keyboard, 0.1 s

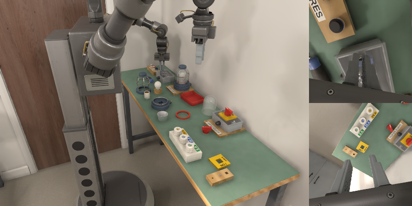R 157 286 805, 0 100 0, 35 0 94, 32. L 46 670 1678, 0 100 0, 99 0 -15, 8. Base. Camera 1585, -1 50 87, 100 2 0

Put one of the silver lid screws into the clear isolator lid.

L> e12 x8
